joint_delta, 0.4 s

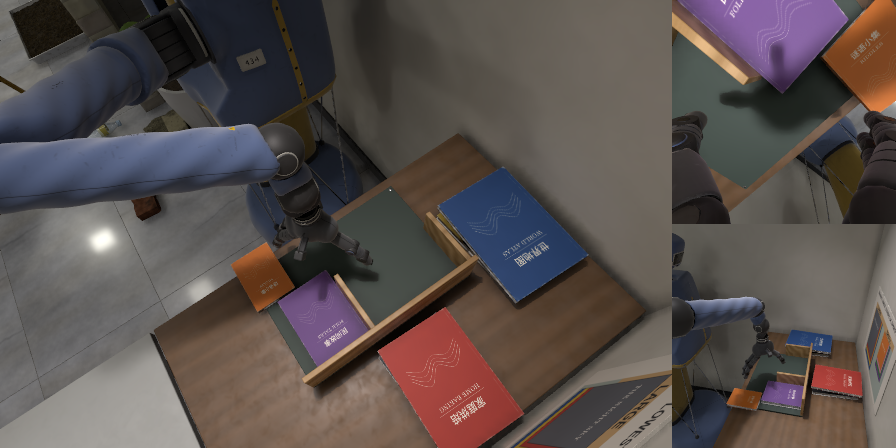R joints 125 38 -119 126 -68 16 -43, 624 -163 99, 4 2 -100, -78 -62 -5, 152, tips 0 -108 166, 15 109 166, -15 109 166. Torso joints 533. Base. Camera 996 -256 992, -41 16 -90, 54 83 -10

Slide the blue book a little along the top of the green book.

R462376554406484523909500t500490491i500509494m500509494
